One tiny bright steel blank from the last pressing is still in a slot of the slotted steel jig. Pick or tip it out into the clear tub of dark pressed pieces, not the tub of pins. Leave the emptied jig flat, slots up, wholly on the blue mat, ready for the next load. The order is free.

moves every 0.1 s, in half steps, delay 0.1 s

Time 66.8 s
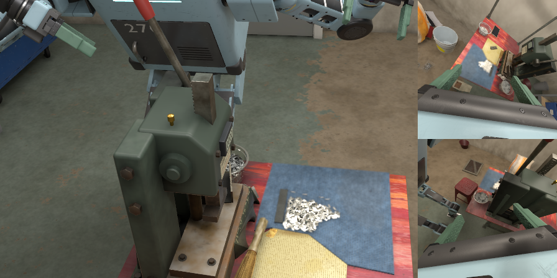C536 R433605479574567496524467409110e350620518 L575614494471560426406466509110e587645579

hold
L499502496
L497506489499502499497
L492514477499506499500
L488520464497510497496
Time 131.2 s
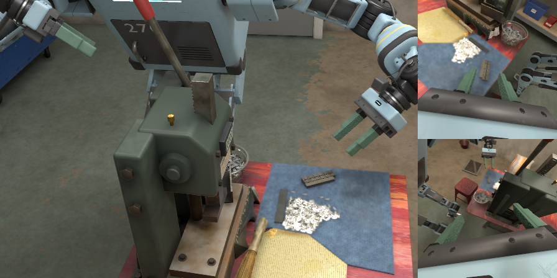C536 R433605479574567496524467409110e350620518 L560673475424561479473500596049e595639564

hold
hold
hold
hold
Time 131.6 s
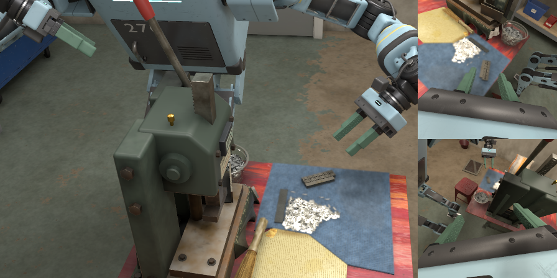C536 R433605479574567496524467409110e350620518 L560673475424561479473500596049e595639564

hold
hold
hold
hold
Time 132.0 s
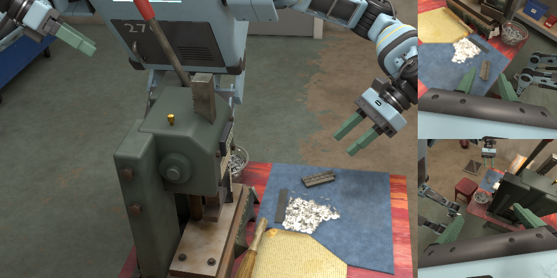C536 R433605479574567496524467409110e350620518 L560673475424561479473500596049e595639564

hold
hold
hold
hold
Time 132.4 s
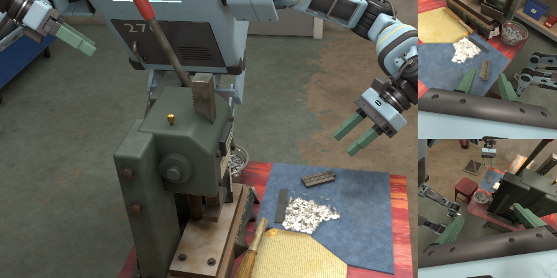C536 R433605479574567496524467409110e350620518 L560673475424561479473500596049e595639564

hold
hold
hold
hold
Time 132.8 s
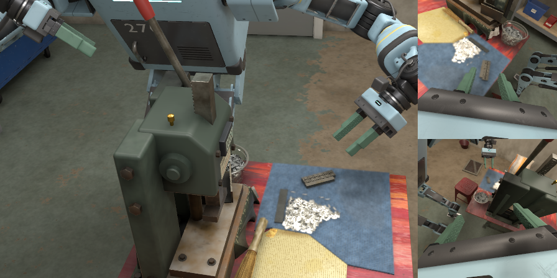C536 R433605479574567496524467409110e350620518 L560673475424561479473500596049e595639564

hold
hold
hold
hold
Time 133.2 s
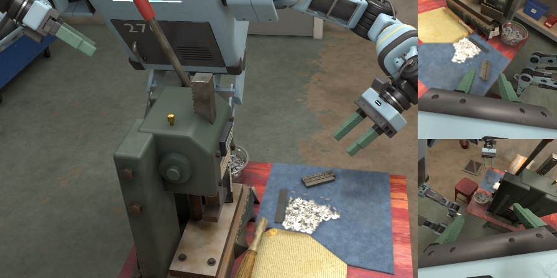C536 R433605479574567496524467409110e350620518 L560673475424561479473500596049e595639564

hold
hold
hold
hold
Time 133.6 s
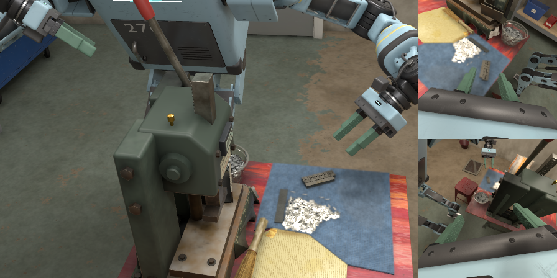C536 R433605479574567496524467409110e350620518 L560673475424561479473500596049e595639564

hold
hold
hold
hold
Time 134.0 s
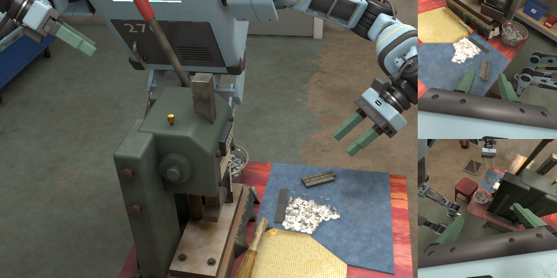C536 R433605479574567496524467409110e350620518 L560673475424561479473500596049e595639564

hold
hold
hold
hold
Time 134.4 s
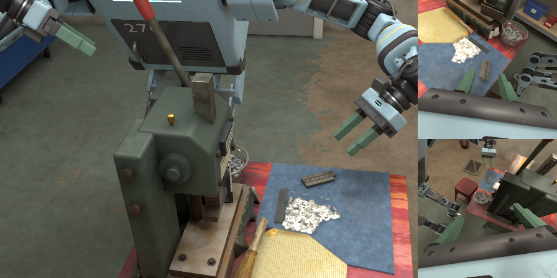C536 R433605479574567496524467409110e350620518 L560673475424561479473500596049e595639564

hold
hold
hold
hold
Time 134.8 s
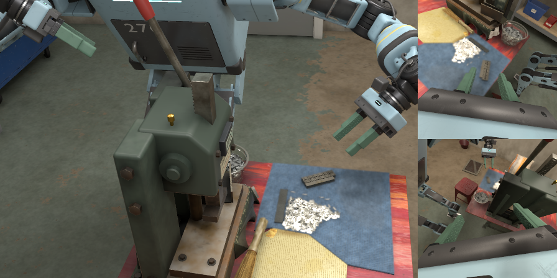C536 R433605479574567496524467409110e350620518 L560673475424561479473500596049e595639564

hold
hold
hold
hold
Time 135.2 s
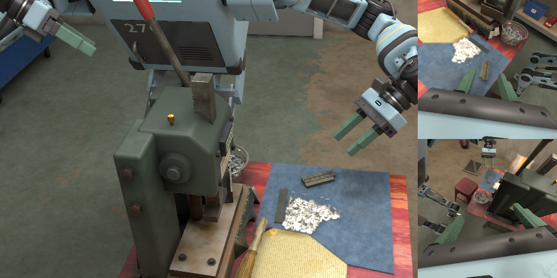C536 R433605479574567496524467409110e350620518 L560673475424561479473500596049e595639564

hold
hold
hold
hold
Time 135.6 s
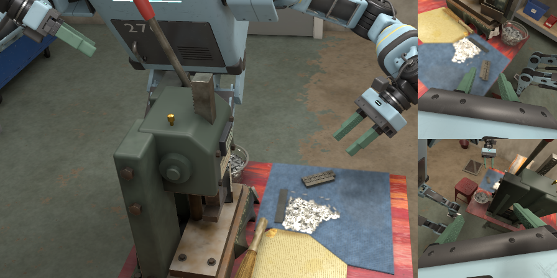C536 R433605479574567496524467409110e350620518 L560673475424561479473500596049e595639564

hold
hold
hold
hold
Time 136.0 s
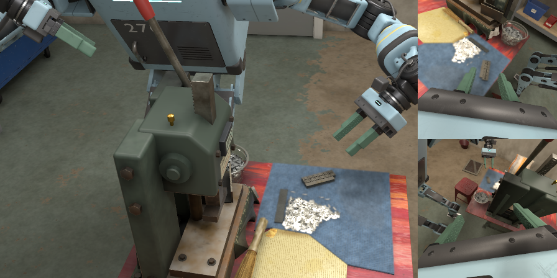C536 R433605479574567496524467409110e350620518 L560673475424561479473500596049e595639564

hold
hold
hold
hold
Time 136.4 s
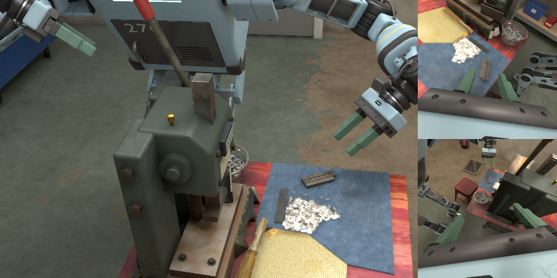C536 R433605479574567496524467409110e350620518 L560673475424561479473500596049e595639564

hold
hold
hold
hold
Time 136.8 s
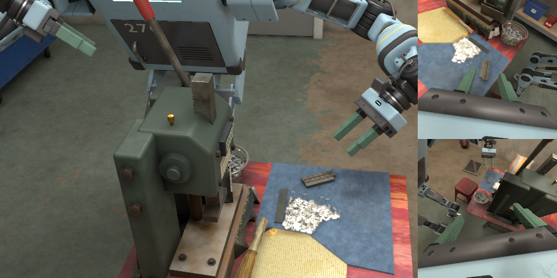C536 R433605479574567496524467409110e350620518 L560673475424561479473500596049e595639564

hold
hold
hold
hold
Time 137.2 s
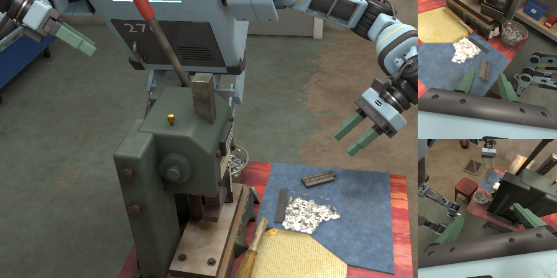C536 R433605479574567496524467409110e350620518 L560673475424561479473500596049e595639564

hold
hold
hold
hold
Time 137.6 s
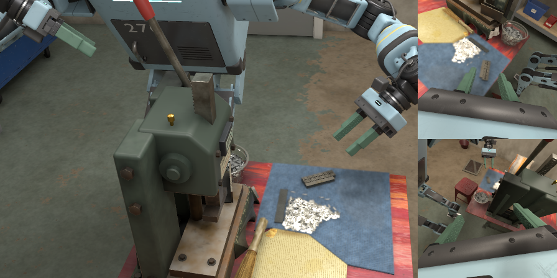C536 R433605479574567496524467409110e350620518 L560673475424561479473500596049e595639564

hold
hold
hold
hold
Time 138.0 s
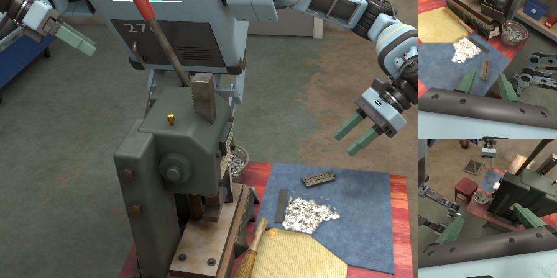C536 R433605479574567496524467409110e350620518 L560673475424561479473500596049e595639564

hold
hold
hold
hold
